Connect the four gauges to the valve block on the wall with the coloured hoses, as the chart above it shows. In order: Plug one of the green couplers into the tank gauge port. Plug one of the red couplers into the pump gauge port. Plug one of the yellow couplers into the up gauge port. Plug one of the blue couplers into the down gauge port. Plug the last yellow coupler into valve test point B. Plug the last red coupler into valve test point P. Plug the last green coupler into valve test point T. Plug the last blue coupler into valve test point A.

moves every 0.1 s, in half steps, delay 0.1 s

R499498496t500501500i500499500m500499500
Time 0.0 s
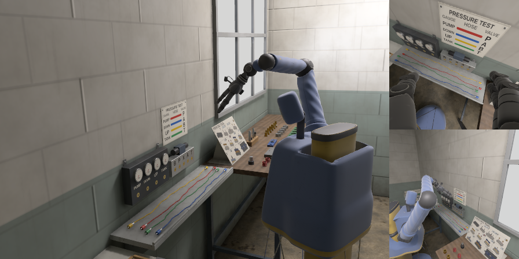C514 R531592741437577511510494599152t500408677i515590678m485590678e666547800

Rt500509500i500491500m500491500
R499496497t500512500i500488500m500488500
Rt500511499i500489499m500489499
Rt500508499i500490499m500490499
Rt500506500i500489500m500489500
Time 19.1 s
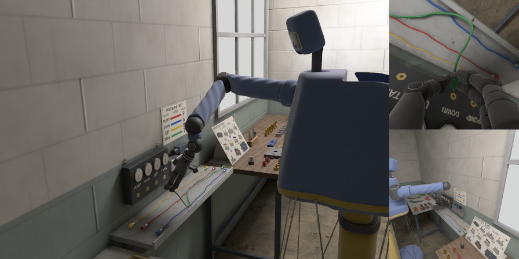C514 R461681673452587513490509401007t500485675i515514677m485516677e543558753

R531502598482542472500e556498545
R520502594485532476500e550504539
R504500578490518480500e534500525
R486500552496508486500
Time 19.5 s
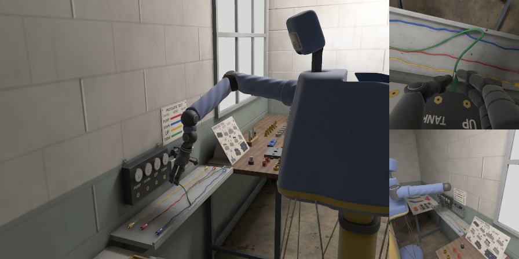C514 R467682694472595511465501406007t500485675i515514677m485516677e554558761

R475498527
R483496507501500498500
R494496498
hold
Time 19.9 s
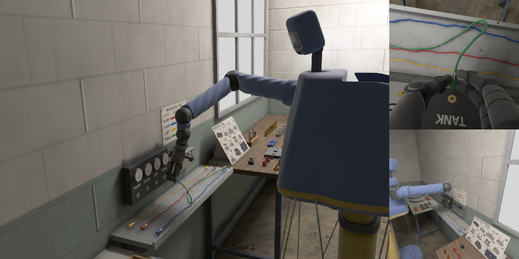C514 R464683700477597510463501407007t500485675i515514677m485516677e553558761

hold
hold
hold
hold
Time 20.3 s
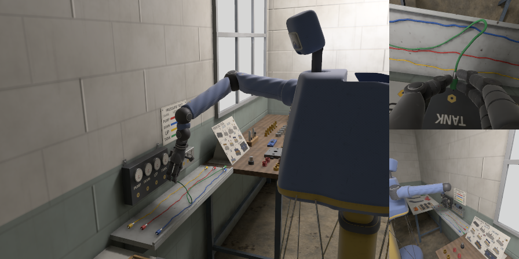C514 R464683700477597511463501407007t500485675i515514677m485516677e553558761

R491494501
R483492507502500501500
R480494508
R483494507
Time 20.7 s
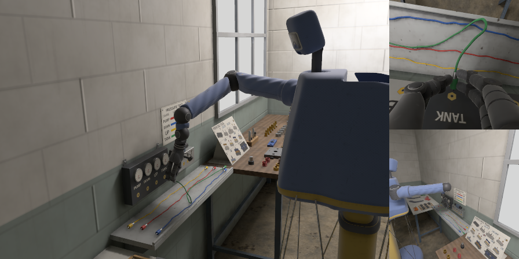C514 R461682701477597511463502407007t500485675i515514677m485516677e552557760

R485494505
R489496502
R491498501
R493496502
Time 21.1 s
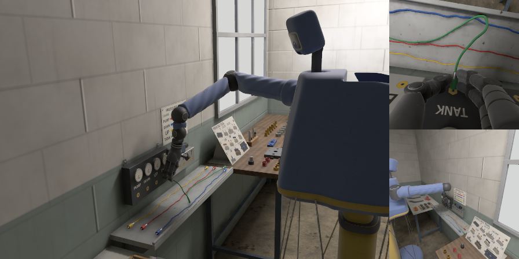C514 R458682702477597511463502407007t500485675i515514677m485516677e551558759

R490494503
R489494502
R486492504
R483492505
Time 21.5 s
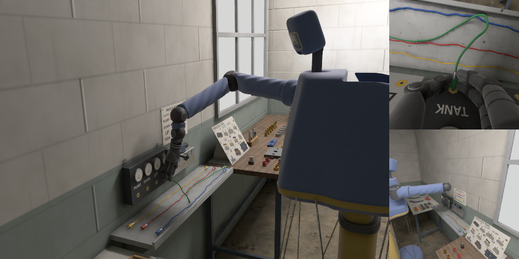C514 R457682703477597511463502407007t500485675i515514677m485516677e551558759

hold
hold
R491494501
R496492499
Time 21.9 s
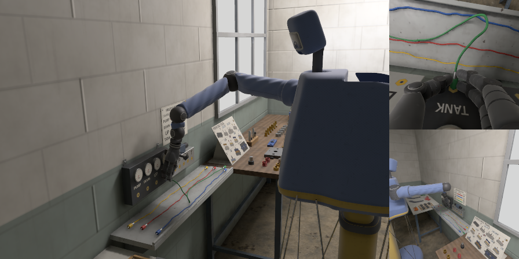C514 R457682703478597511463502407007t500485675i515514677m485516677e551558759

R501494498t500522489i500483492m500481492
R501494496t500506497i500496498m500495497
Rt500494501i500506500m500504500
R501494496503500503500t500492502i500507501m500505501
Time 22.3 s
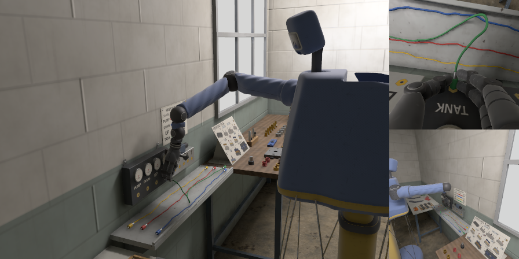C514 R457681703477597511463502407010t500483675i515515677m485517677e551558759

R508500494508496513500t500492502i500507501m500505501e510504508
R513508492513492524500t500496501i500503501e520508516
R513504494510494519500t500499500m500501500
Rt500501500
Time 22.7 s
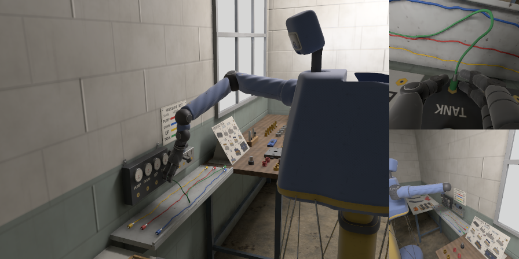C514 R458682702465592517466504406022t500477677i515521678m485521678e554558761

hold
hold
R499498496
Rt500505500i500495500m500495500
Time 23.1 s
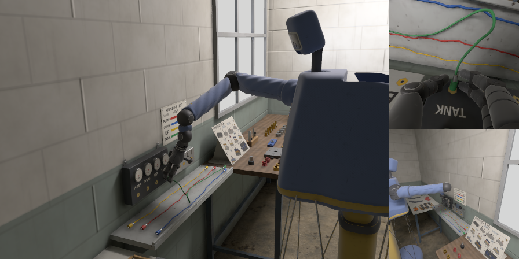C514 R458682702465592517466504406021t500478677i515521678m485521678e554558761

R497498497502500505500t500506500
R492498497504502508500t500506500i500494500m500495500
R495498496502502505500i500494500m500494500
Rt500500499i500498500m500499500
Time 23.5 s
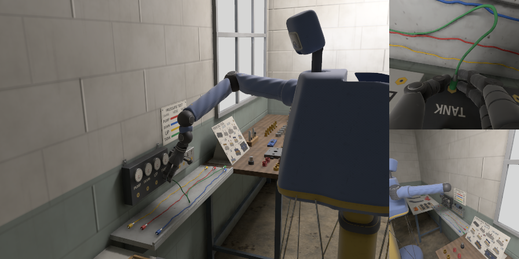C514 R457682702462591518465504406012t500482677i515516679m485517679e554559761

Rt500514494i500491496m500491496
Rt500527486i500482491m500481491
R501498498t500536480i500475487m500474487
Ri500475487
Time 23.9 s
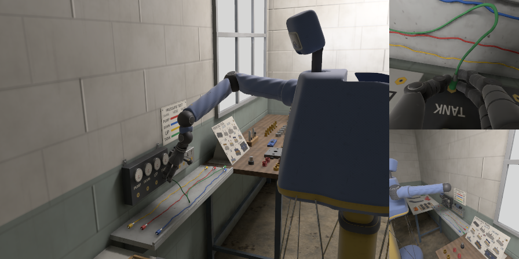C514 R457683702462591518465504406008t500484676i515514677m485515678e553559761

R499494497496498492500i500475488
R499492497493498485500t500533481
R497490497491498482500
R496490499491498484500
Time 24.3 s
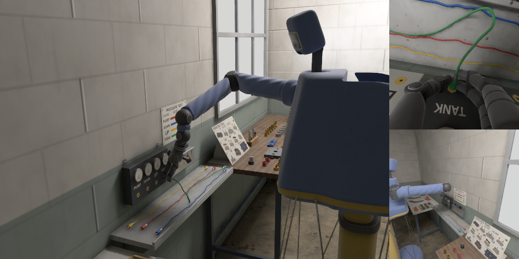C514 R457682702470594514466503406007t500484676i515514677m485515677e552558760

R494492500
R491496501499500497500
R486496504
R483496505500500500500
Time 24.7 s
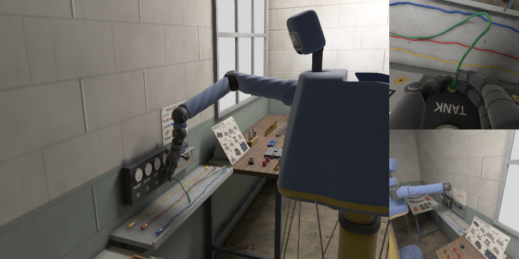C514 R457681702474596512467503406007t500485676i515514677m485515677e552558759

R479496505
R478498507
hold
hold
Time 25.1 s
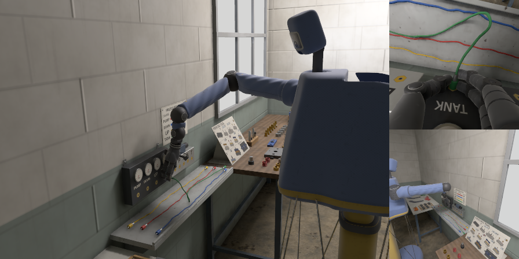C514 R456681703475596511467503406007t500485676i515514677m485515677e551558759

R489496500
R497496497e502496501
R502496494
R505496493
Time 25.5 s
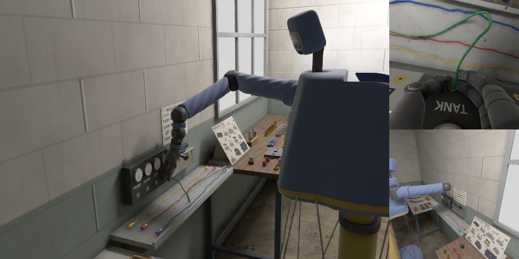C514 R456682703474596512467503406007t500485676i515513677m485515677e551557759

R505496493
hold
hold
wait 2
Rt500530484i500478490m500477490
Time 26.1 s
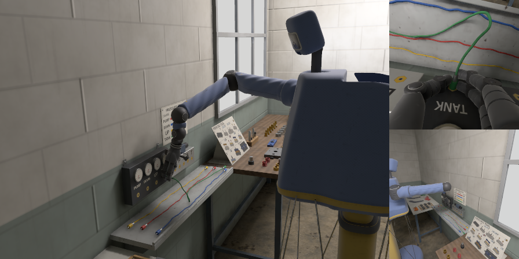C514 R456681703474596512467503406007t500484676i515513677m485515677e552557759

R502496494t500516492i500489495m500488495
Rt500500499i500502499m500501499
R505492493t500494501i500507501m500506501
R510478491t500494501i500508501m500506501
R514462486t500495501m500505501
R514454467502496505500t500498500i500502500m500502500
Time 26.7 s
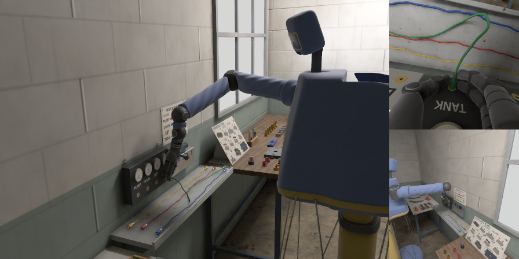C514 R457680702474596512467502406018t500479677i515519678m485519678e552556759

R511458445507490511500
R500482423515478518500t500501500m500499500e475490481
R485504412519466524500e461506471
R480516412523460525500e456516468
